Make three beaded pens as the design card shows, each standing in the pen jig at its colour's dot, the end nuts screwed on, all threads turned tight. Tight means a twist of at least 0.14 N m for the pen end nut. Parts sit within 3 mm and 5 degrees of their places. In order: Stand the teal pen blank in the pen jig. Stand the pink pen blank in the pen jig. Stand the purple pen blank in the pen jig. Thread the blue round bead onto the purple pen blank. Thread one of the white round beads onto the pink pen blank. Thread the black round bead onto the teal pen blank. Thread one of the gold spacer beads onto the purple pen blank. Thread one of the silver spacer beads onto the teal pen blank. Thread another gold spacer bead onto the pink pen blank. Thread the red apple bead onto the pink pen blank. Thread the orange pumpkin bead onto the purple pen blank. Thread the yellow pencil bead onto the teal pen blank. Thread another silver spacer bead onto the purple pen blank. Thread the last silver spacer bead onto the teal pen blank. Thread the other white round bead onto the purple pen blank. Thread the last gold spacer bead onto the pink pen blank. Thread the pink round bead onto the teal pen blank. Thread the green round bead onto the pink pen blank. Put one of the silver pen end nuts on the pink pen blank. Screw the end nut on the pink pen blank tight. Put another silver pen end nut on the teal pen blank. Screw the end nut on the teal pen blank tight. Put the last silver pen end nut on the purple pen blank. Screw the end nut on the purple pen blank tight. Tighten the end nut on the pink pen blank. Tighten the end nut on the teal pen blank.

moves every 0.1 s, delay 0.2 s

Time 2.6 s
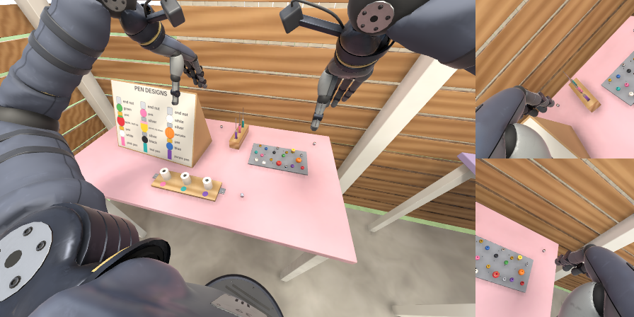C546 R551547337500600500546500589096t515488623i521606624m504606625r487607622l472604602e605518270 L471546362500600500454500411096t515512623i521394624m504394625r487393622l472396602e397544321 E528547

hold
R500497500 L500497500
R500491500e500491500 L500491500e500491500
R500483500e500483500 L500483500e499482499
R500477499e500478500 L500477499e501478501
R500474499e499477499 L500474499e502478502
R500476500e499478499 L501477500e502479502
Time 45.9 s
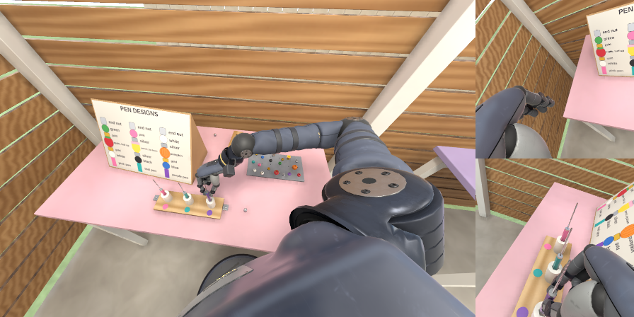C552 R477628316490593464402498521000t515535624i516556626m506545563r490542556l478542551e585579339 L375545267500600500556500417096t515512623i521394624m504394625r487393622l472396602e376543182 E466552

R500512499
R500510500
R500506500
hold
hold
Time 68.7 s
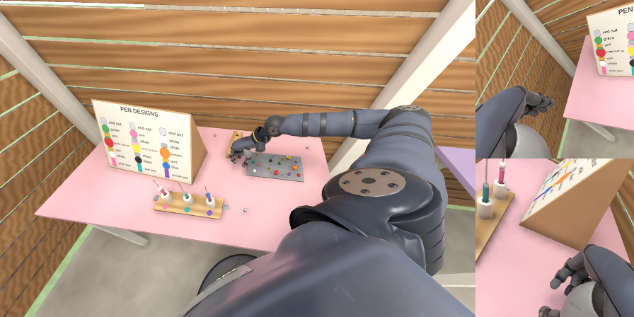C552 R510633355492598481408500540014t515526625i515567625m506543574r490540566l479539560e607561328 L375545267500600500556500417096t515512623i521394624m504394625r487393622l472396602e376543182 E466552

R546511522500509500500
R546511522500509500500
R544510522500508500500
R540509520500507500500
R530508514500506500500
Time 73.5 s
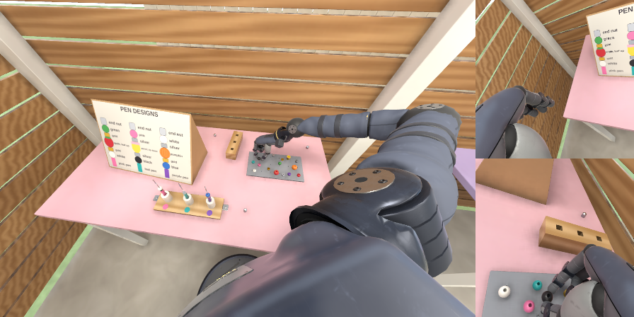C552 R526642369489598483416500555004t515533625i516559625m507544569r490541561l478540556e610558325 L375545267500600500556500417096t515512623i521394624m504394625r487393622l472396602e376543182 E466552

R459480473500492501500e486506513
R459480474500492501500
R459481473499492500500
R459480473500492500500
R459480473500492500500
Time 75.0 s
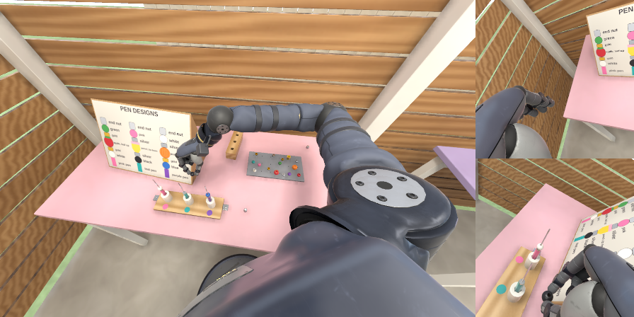C552 R463611327497598480401500516003t515533624i516559626m507544568r490541561l478540555e567572348 L375545267500600500556500417096t515512623i521394624m504394625r487393622l472396602e376542182 E466552

R492496494
hold
hold
hold
R501501498498499501500
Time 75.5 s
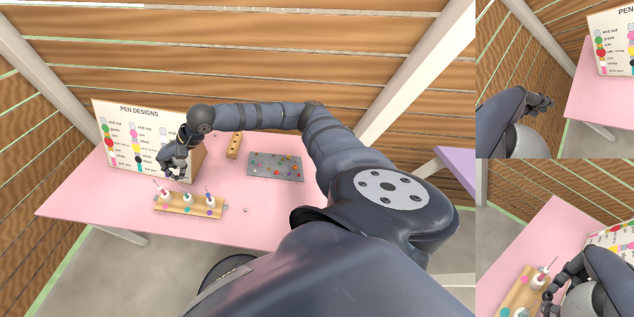C552 R455607322498598480401500511003t515533624i516559626m507544568r490541561l478540555e557572350 L375545267500600500556500417096t515512623i521394624m504394625r487393622l472396602e376542182 E466552

R501503496497499502500
R501504496
R500504497
R500505498
R500505499
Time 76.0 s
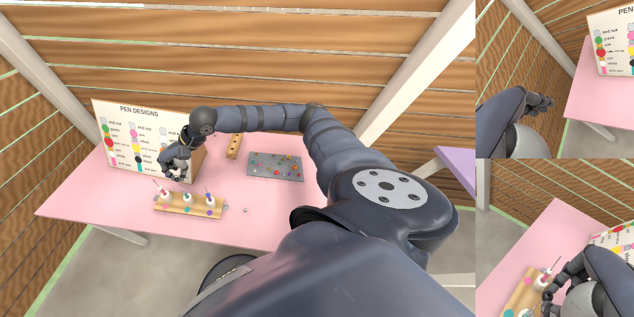C552 R455608320496597477401499510003t515533624i516559626m507544568r490541561l478540555e558573349 L375545267500600500556500417096t515512623i521394624m504394625r487393622l472396602e376543182 E466552

R500506500
R500507500
R501511500
R501516500
R500522500
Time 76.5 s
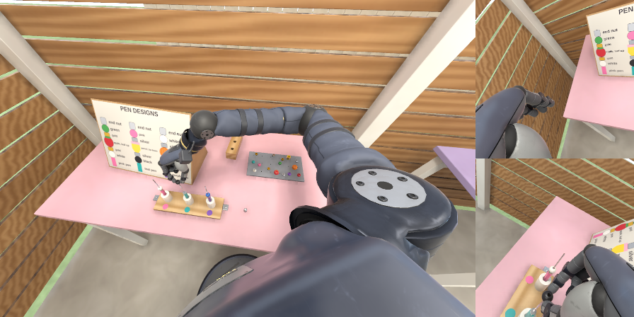C552 R455611320496597477401499510003t515533624i516559626m507544568r490541561l478540555e558575349 L375545267500600500556500417096t515512623i521394624m504394625r487393622l472396602e376543182 E466552

R500525500
R500525500e502507497
R500522500
R500516500
R501510500
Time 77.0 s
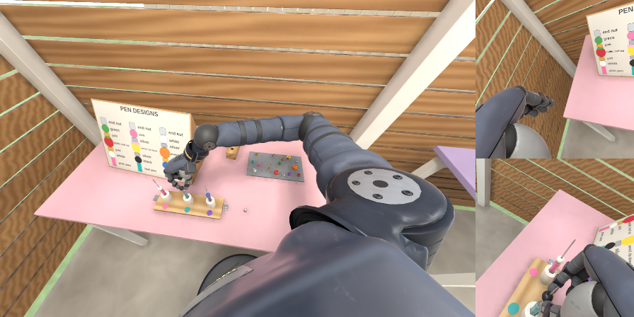C552 R455623320496597477401499510003t515533624i516559626m507544568r490541561l478540555e559580347 L375545267500600500556500417096t515512623i521394624m504394625r487393622l472396602e376543182 E466552

R500504500
hold
R500500500
hold
Rt501503500i500496499
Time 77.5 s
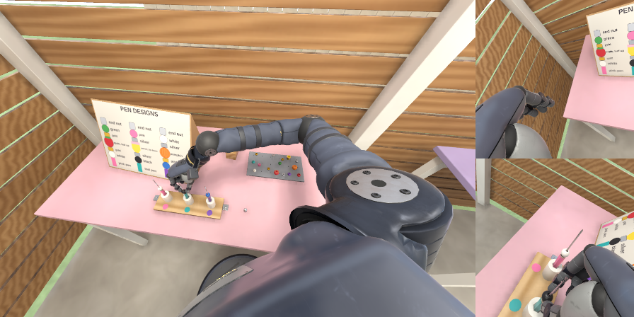C552 R455627320496597477401499510003t515533624i516559626m507544568r490541561l478540555e560581346 L375545267500600500556500417096t515512623i521394624m504394625r487393622l472396602e376543182 E466552

Rt500501500i500499500
Rt500499500i500501500
Rt500498500i500502500
Rt500497500i500504500
Rt500496500i499505500
Rt500496500i499506500m500500502r500500502l500500502
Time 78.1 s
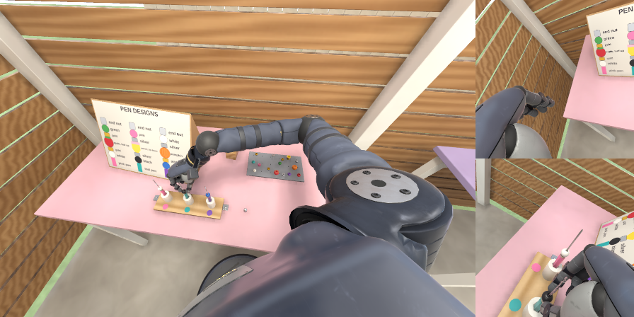C552 R455627320496597477401499510006t515531624i516561626m507544568r490541561l478540555e560581346 L375545267500600500556500417096t515512623i521394624m504394625r487393622l472396602e376543182 E466552

Rt500498500r500499503l501499503
Rt500499500m500500502
Rm500500502r500500502l501499502
R500499500m500500502r500500502l500500502
R500493500m500500502r500500502
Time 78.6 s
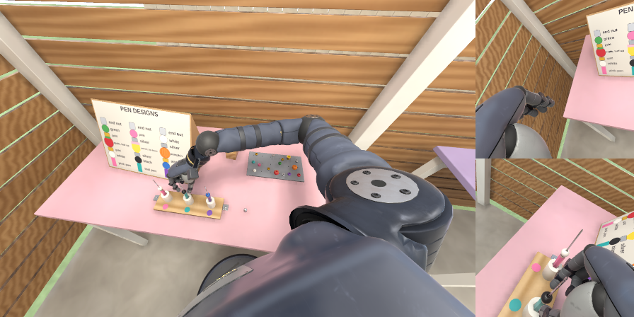C552 R455627320496597477401499510013t515527624i515567626m507544571r490540564l479539558e560581346 L375545267500600500556500417096t515512623i521394624m504394625r487393622l472396602e376543182 E466552

R500485500m500500502
R501475501m499500502r500500501
R501468502
R500465502
R500466501m500500501
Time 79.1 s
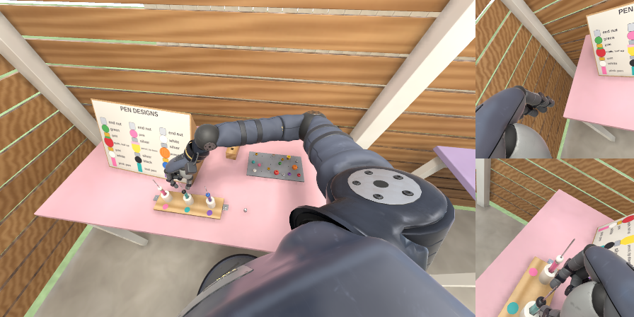C552 R455618321496597477401498510013t515527624i515567626m506543574r490540566l478539560e559577348 L375545267500600500556500417096t515512623i521394624m504394625r487393622l472396602e376543182 E466552

R500474501
R500482501
R500491500
hold
hold
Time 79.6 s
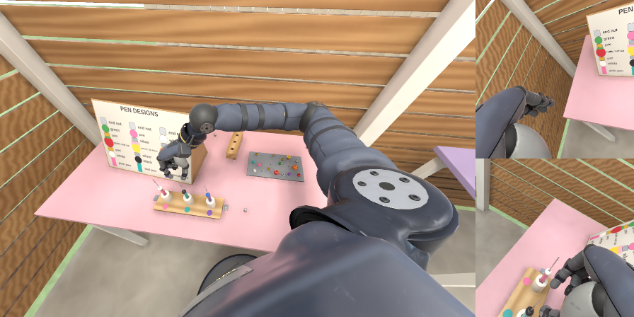C552 R455606321496597477401498510013t515527624i515567626m506543574r490540566l478539560e558572350 L375545267500600500556500417096t515512623i521394624m504394625r487393622l472396602e376543182 E466552

hold
Rt500496501i500505501
Rt499484502i499518501
Rt500471501i500530500
Rt500466498i500532497
Rt501475496i501522496
Ri501510497
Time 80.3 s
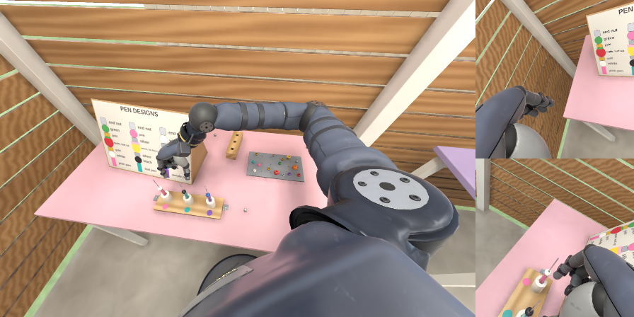C552 R455605321496597477401499510045t515507626i514591627m506543574r490540566l478539560e558572350 L375545267500600500556500417096t515512623i521394624m504394625r487393622l472396602e376543182 E466552

Rt500495499
hold
hold
hold
hold
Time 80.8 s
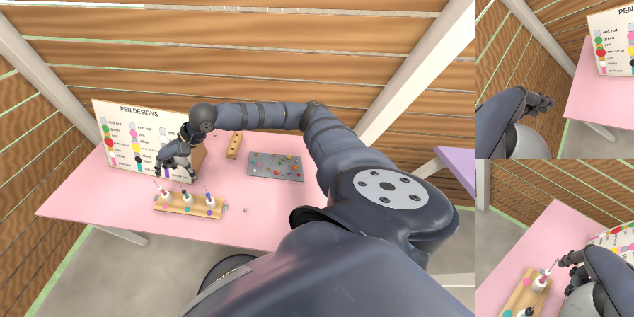C552 R455605321496597477401499510072t515488623i515606623m506543574r490540566l478539560e558572350 L375545267500600500556500417096t515512623i521394624m504394625r487393622l472396602e376543182 E466552

hold
R508503504501500500500t500508501i500492502
R517508508t500515501i499483499
R529513513502499500500t500515499i500483497
R538517517503497500500t500512494i500487491
R543520519504497500500t500512487i501487484
R545521520503497500500t501511485i501489487e547490484
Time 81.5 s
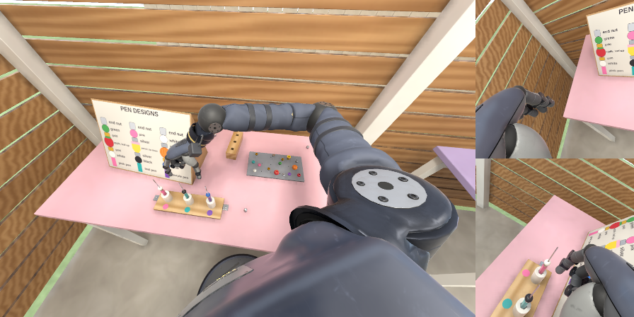C552 R464610325497598480400498509048t515503624i515588622m506543574r490540566l478539560e571572347 L375545267500600500556500417096t515512623i521394624m504394625r487393622l472396602e376543182 E466552

R546521521503497499500t501510488i501490492
R546521521504497499500t501512493i501491498
R546522521504498499500t501510497i501495499
R546522521503498500500t501505499i501495500
R546522521503497500500t501506500i501496500
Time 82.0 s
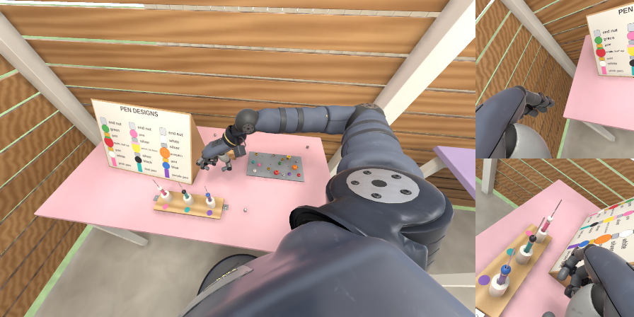C552 R488621336498599486400498503022t516520607i517571608m506543574r490540566l478539560e595566337 L375545267500600500556500417096t515512623i521394624m504394625r487393622l472396602e376543182 E466552

R546521521504497499500t499497500i500498500m500500499r500500499l501500499
R545521521504497499500t500497500i500498500m500501500r500501500l501500500
R545522521504497499500t500501500r500500501
R546522521504497500500r500500501
R546521521504497500500t500504500
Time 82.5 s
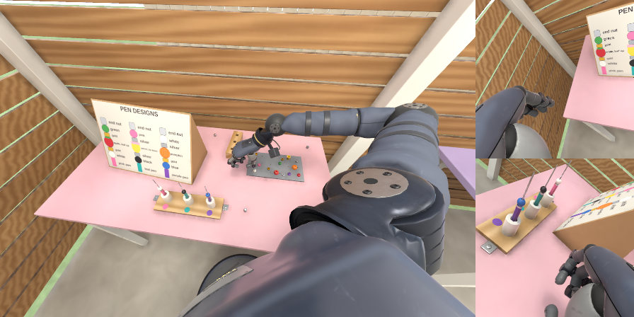C552 R513632348499600493400499498018t517522606i517567608m506544574r490540566l479539559e608559326 L375545267500600500556500417096t515512623i521394624m504394625r487393622l472396602e376543182 E466552

R544520520503497499500t500501499i500498499r500500499
R540519518503497499500t500501499i500497499m500500497r500500497l500500498
R530515514i500499500m500499500r500500499l500500499
R520510509502499500500t500502500i500498500m500499498r500500499l500500498
R510505505t501501501i500501501m500500502r500500502l500500501
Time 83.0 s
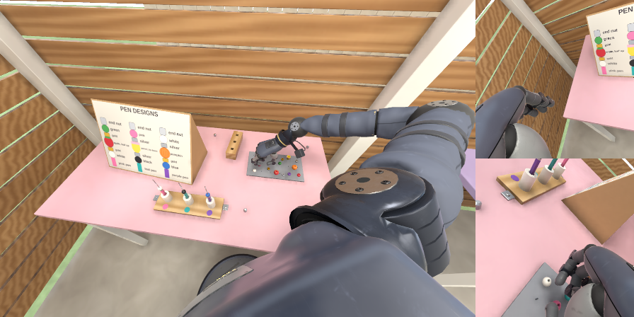C552 R534642358500600498400500494013t517527606i517565607m506544574r490540565l479539559e612555322 L375545267500600500556500417096t515512623i521394624m504394625r487393622l472396602e376543182 E466552

hold
hold
hold
hold
R499508499
R499517498
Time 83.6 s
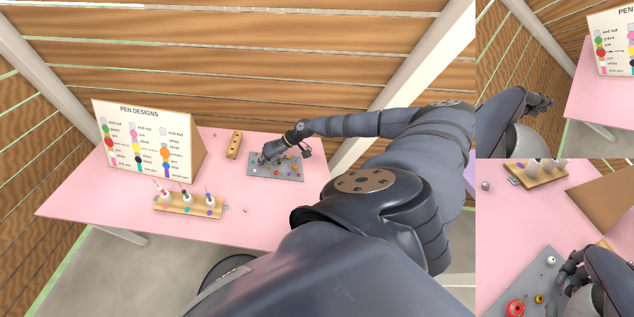C552 R540645361500600500400500493012t518528607i518566608m506544574r490540566l479539559e613554321 L375545267500600500556500417096t515512623i521394624m504394625r487393622l472396602e376543182 E466552

R499519498
R500515499
R500511500
R500507500
hold
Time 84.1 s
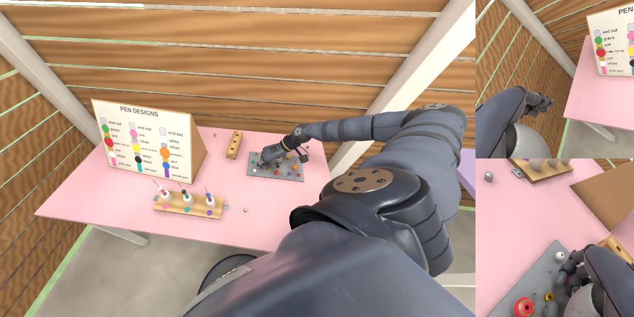C552 R539653360500600500400500493012t518528607i518566608m506544574r490540566l479539559e611558323 L375545267500600500556500417096t515512623i521394624m504394625r487393622l472396602e376543182 E466552

R501501500
hold
hold
Rt499504500i500495500
Rt500505500
Ri501494500
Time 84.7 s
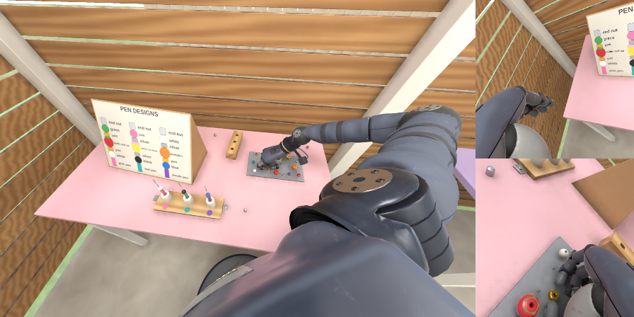C552 R539654360500600500400500493012t518528607i518566608m506544574r490540566l479539559e611559323 L375545267500600500556500417096t515512623i521394624m504394625r487393622l472396602e376543182 E466552

Ri501494500
Rt500502500i501494500
Ri501494500
Rt500499499i500498499m500500499r500500499
Rt500501498i500498497m500500497r500500497l500500498
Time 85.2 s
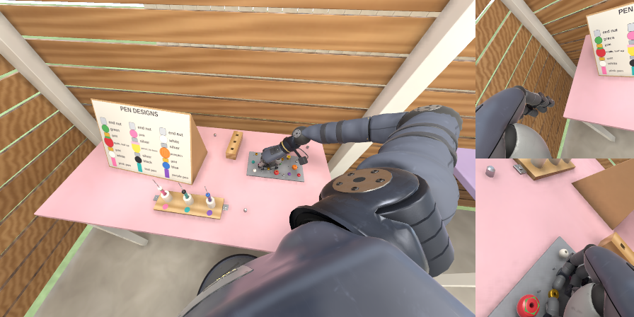C552 R539654360500600500400500493003t518533607i519558609m506544574r490540566l479539559e611558323 L375545267500600500556500417096t515512623i521394624m504394625r487393622l472396602e376543182 E466552

R500499500
R500492500t500505498i500496498m500500497r500500497l501500497
R498484498t500504499m500500497r500500497
R490479493500498500500m500500497r500500497l501501498
R481476487500497500500t500503499m500500497l500500498
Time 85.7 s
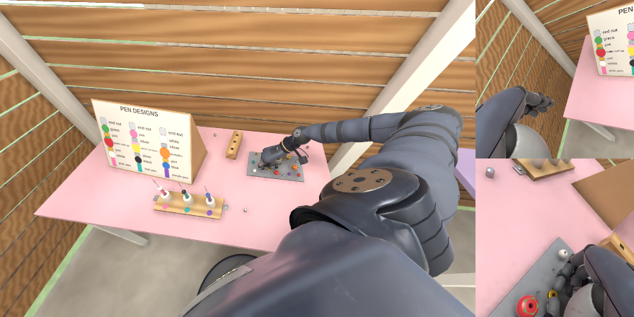C552 R539653360500600500400500493002t518533606i519557607m506544571r490540563l479539557e611558323 L375545267500600500556500417096t515512623i521394624m504394625r487393622l472396602e376543182 E466552

R473473482500495500500m500500497r500501498l500501498
R467472478500494500500
R463471476500494500500
R464471475500494500500r499501499
R464471475500494500500
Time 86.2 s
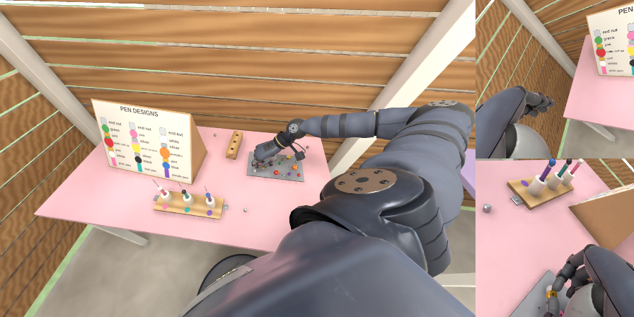C552 R527638351500600500401500485002t518534607i518556608m506544567r490541560l479540554e611556323 L375545267500600500556500417096t515512623i521394624m504394625r487393622l472396602e376543182 E466552

R464471475499494500500e488508513
R464472476499495500500e485507516
R464472476500495500500
R463474474500494500500
R462477473499494501500
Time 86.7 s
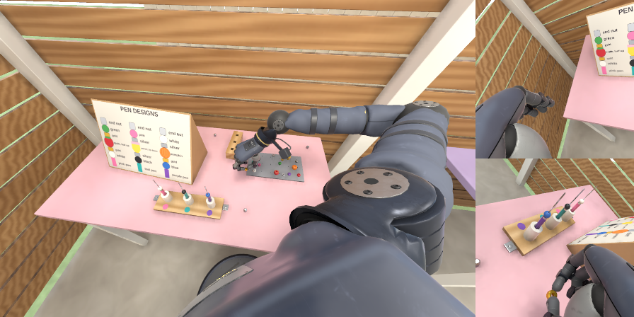C552 R507623338500600500403500475002t518534607i518556608m506544566r490541559l479540554e604560330 L375545267500600500556500417096t515512623i521394624m504394625r487393622l472396602e376543182 E466552

R460481473499494501500
R460484473500494500500
R461489474500494500500
R464494475500494500500
R472497481500496500500
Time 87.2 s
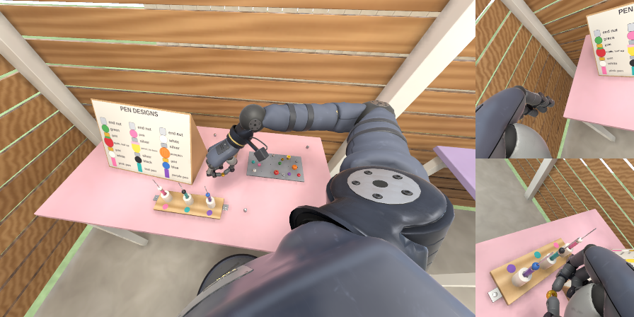C552 R486612324500600500407500464002t518534607i518556608m506544566r490541559l479540554e584568343 L375545267500600500556500417096t515512623i521394624m504394625r487393622l472396602e376543182 E466552

R482499488500498501500
R492500494500499501500
hold
hold
hold
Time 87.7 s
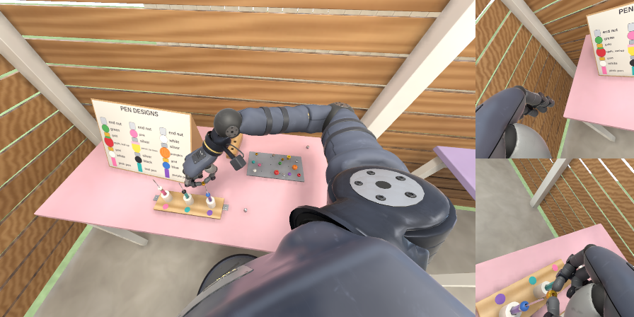C552 R475611316500600500409500459002t518534607i518556608m506544566r490541559l479540554e573571346 L375545267500600500556500417096t515512623i521394624m504394625r487393622l472396602e376543182 E466552

R501501500502500495500
R501503499504500490500
R501503499503500492500
R501503499
R501504500
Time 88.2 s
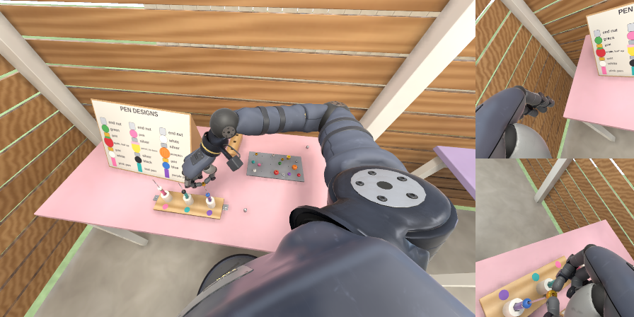C552 R476612316508600503409509459002t518534607i518556608m506544566r490541559l479540554e569571348 L375545267500600500556500417096t515512623i521394624m504394625r487393622l472396602e376543182 E466552

R501505500
R501506500
R500507500
R500512500
R500519500e502504498
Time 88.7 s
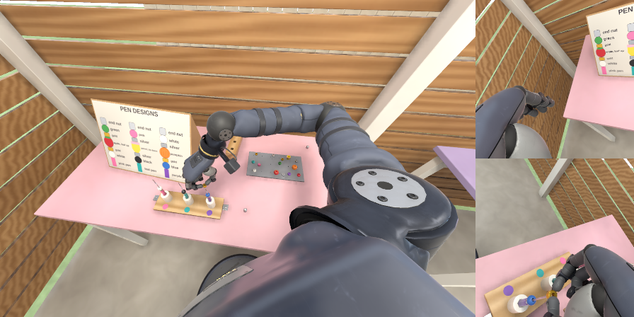C552 R476614316509600503409510459002t518534607i518556608m506544566r490541559l479540554e569572348 L375545267500600500556500417096t515512623i521394624m504394625r487393622l472396602e376543182 E466552

R501524500
R501524501
R500520500
R500513500
R500507499
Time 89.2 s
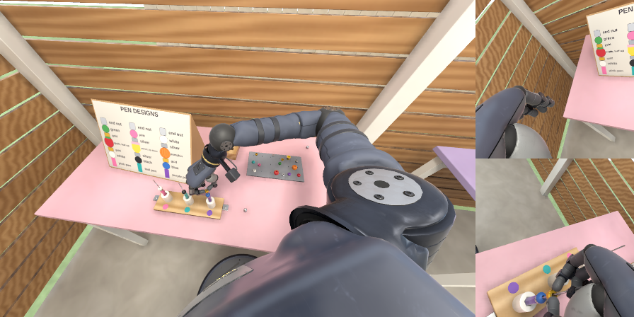C552 R477625317510599503409510459002t518534607i518556608m506544566r490541559l479540554e570576346 L375545267500600500556500417096t515512623i521394624m504394625r487393622l472396602e376543182 E466552

hold
R500500500
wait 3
Rt500501499i500498499
Rt501500500i500499500
Rt500498500i500502500
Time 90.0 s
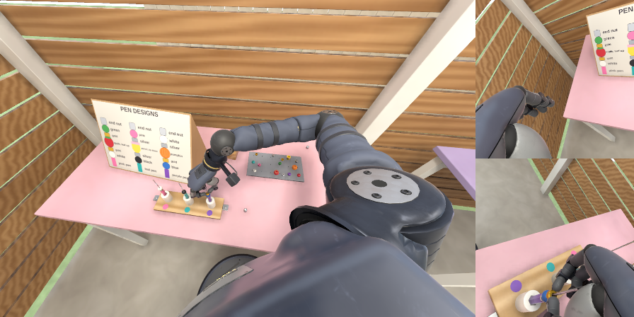C552 R477628316509600503409510459002t518534607i518556608m506544566r490541559l479540554e570577346 L375545267500600500556500417096t515512623i521394624m504394625r487393622l472396602e376543182 E466552

Rt500497500i500503500
Rt499495501i499505500
Rt500494501i499508500m500500503r500500502l500500502
Rt500497500m500500505r500498503l500498503
Rt500499499m500500506r500498503
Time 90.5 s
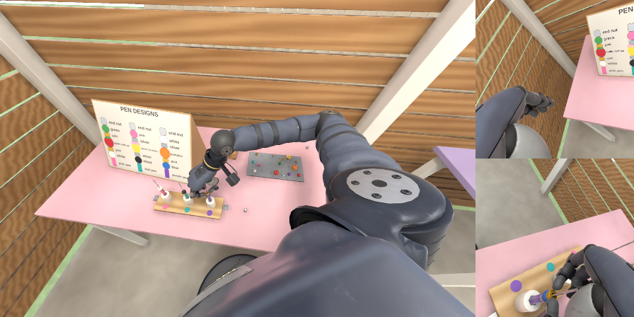C552 R477628316509600503409510459008t518530607i518560608m506544567r490541559l479540554e570577346 L375545267500600500556500417096t515512623i521394624m504394625r487393622l472396602e376543182 E466552

Rm500500505r500499503l501499503
hold
R498498504r500500502
R495495511r500500502l500500502
R500495519500499500500l500500501
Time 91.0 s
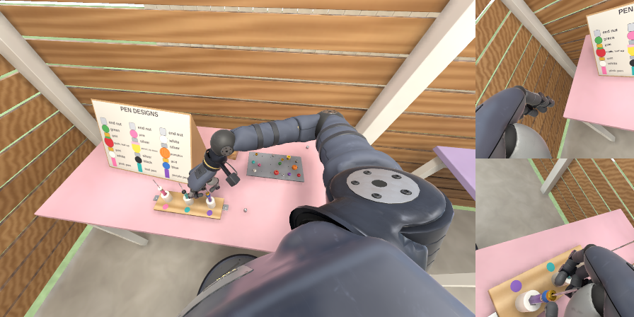C552 R477628316509600503409510459012t518527607i517566608m506544573r490540564l479539558e570577346 L375545267500600500556500417096t515512623i521394624m504394625r487393622l472396602e376543182 E466552

R510498526500496500500r500501501
R524503529499494501500
R536507528499493502500
R544511526499492502500
R546512526499491501500
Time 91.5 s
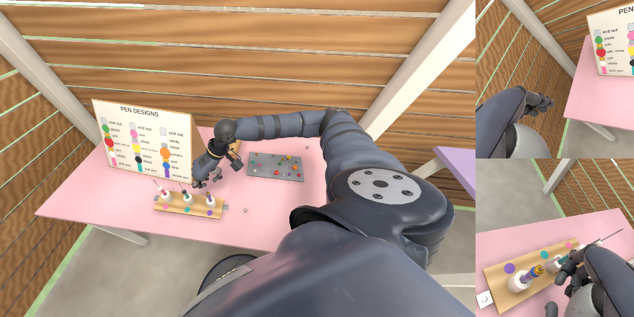C552 R482627329508600503412509454012t518527606i517566608m506544574r490540566l479539559e580573344 L375545267500600500556500417096t515512623i521394624m504394625r487393622l472396602e376543182 E466552

R546513525499491501500
R546512522499491501500
R548512520499491501500
R549512518499490501500
R550513516499490501500
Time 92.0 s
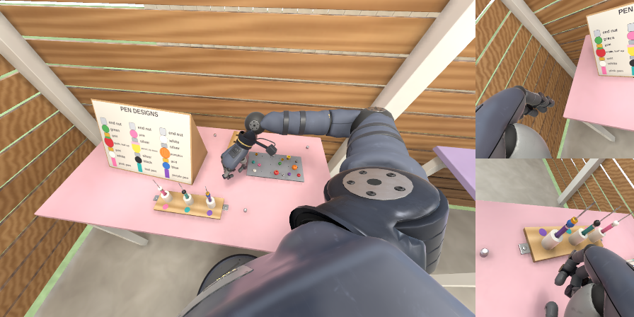C552 R507634341505600502420505440012t518527606i517566608m506544574r490540566l479539559e597567335 L375545267500600500556500417096t515512623i521394624m504394625r487393622l472396602e376543182 E466552

R550512513499491501500
R551512510499491501500
R551512508499491501500
R550512507499491501500
R547511507499491501500
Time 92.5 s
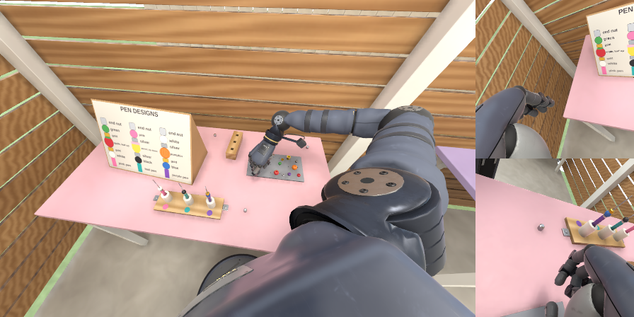C552 R534640349502600501431502427012t518527606i517566608m506544574r490540566l479539559e607561327 L375545267500600500556500417096t515512623i521394624m504394625r487393622l472396602e376543182 E466552

R539509506500493501500
R528507504500495500500
R516504502
hold
R501500500
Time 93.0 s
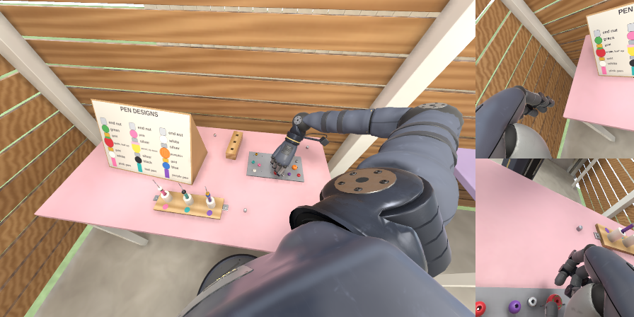C552 R554645351500600500441500419012t518527606i517566608m506544574r490540566l479539559e611557324 L375545267500600500556500417096t515512623i521394624m504394625r487393622l472396602e376543182 E466552

hold
hold
R500509499
R500518498
R501519498
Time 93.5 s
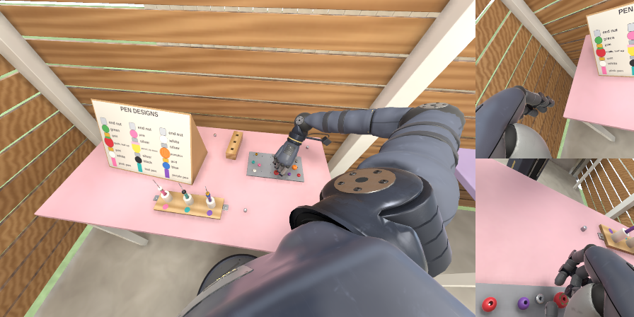C552 R555646352500600500441500419012t518527606i517566608m506544574r490540566l479539559e610558324 L375545267500600500556500417096t515512623i521394624m504394625r487393622l472396602e376543182 E466552

R500515499500499500500
R500510500
R500507500
hold
R500501500
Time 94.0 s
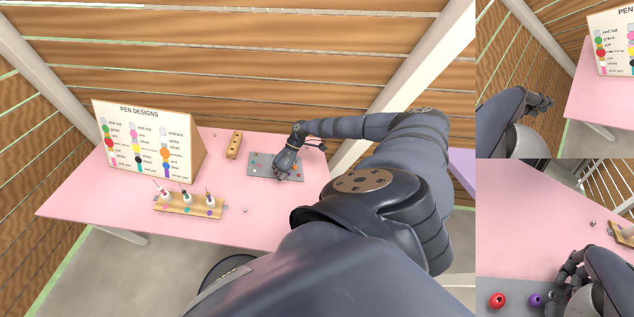C552 R555654351500600500442500419012t518527606i517566608m506544574r490540566l479539559e609561325 L375545267500600500556500417096t515512623i521394624m504394625r487393622l472396602e376543182 E466552

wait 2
Rt500504500i501495500
Rt500505500
Ri501494500
Rt500503500i500494500
Ri500494500
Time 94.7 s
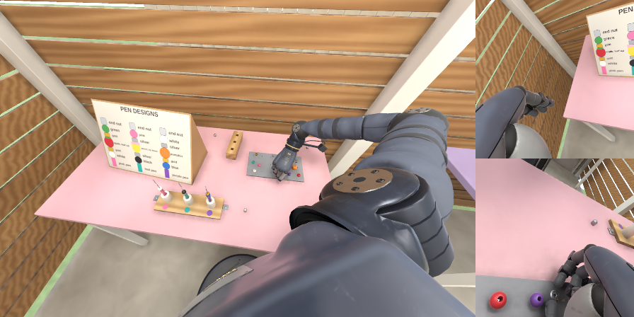C552 R555654351500600500442500419007t518531607i518562608m506544574r490540566l479539559e609561325 L375545267500600500556500417096t515512623i521394624m504394625r487393622l472396602e376543182 E466552

Rt500502500i500494500
Rt500499499i500499499
Rt500501498i500498497m500500498r500500498l500500498
R500499500i501498497m500500497r500500497l501500497
R499492500t501504499i501496499
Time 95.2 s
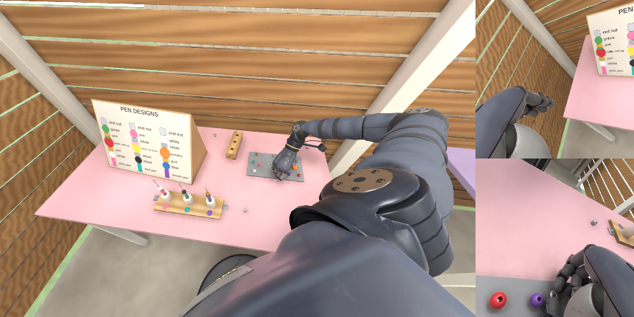C552 R555654351500600500442500419003t517532607i518557609m506544574r490540566l479539559e609561325 L375545267500600500556500417096t515512623i521394624m504394625r487393622l472396602e376543182 E466552

R497484499m500500497r500500497l501501497
R486479497500502500500m500500497r500500497
R474478495500503500500m500500497
R462477493500504500500m500500497r500501498l500501498
R455477491499504500500
